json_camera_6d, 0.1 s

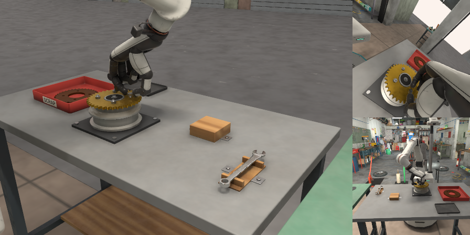R -127 -61 981, 1 92 39, -81 -22 55, 9, tips 24 45 154, 25 88 157, 9 62 105, -14 57 94, -30 56 84. Base. Camera 409, -1 -92 -39
{"arm": {"position": [-0.127, -0.061, 0.981], "rotation": [-0.591, 0.323, -0.739, -0.807, -0.221, 0.548], "gripper": 0.009, "thumb": [0.024, 0.045, 0.154], "index": [0.025, 0.088, 0.157], "middle": [0.009, 0.062, 0.105], "ring": [-0.014, 0.057, 0.094], "little": [-0.030, 0.056, 0.084]}, "base": [0.000, 0.000, 0.000]}

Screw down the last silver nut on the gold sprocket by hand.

{"arm": {"position": [-0.127, -0.061, 0.981], "rotation": [-0.591, 0.323, -0.739, -0.806, -0.221, 0.548], "gripper": 0.008, "thumb": [0.024, 0.047, 0.155], "index": [0.025, 0.086, 0.157], "middle": [0.009, 0.062, 0.105], "ring": [-0.014, 0.057, 0.094], "little": [-0.030, 0.056, 0.084]}, "base": [0.000, 0.000, 0.000]}
